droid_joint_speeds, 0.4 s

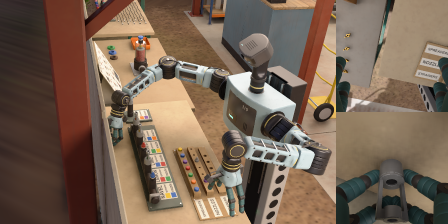R joints 96 55 -110 78 -79 52 80, 617 -316 907, 36 21 -91, -50 87 0, 22, tips 19 -20 130, 19 19 130, -19 4 125, -19 -5 126. L joints 135 65 -117 87 -73 106 -70, 462 400 1126, 0 0 -100, 0 -100 0, 112, tips 19 66 131, 19 -66 131, -19 -66 131, -19 66 131. Torso joints 678. Base. Camera 1113 1166 2076, -40 -74 -54, -89 45 5

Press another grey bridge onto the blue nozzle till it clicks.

[0.15, 0.03, 0.06, 0.04, 0.02, 0.20, 0.02, 0.94, 0.000, 0.022, -0.021, 0.000, -0.019, -0.039, 0.000, -0.020, -0.024, 0.000, 0.020, -0.027, 0.00, 0.00, 0.00, 0.00, 0.00, 0.00, 0.00, 0.00, 0.000, 0.000, 0.000, 0.000, 0.000, 0.000, 0.000, 0.000, 0.000, 0.000, 0.000, 0.000, 0.000, 0.000, 0.000, 0.000]
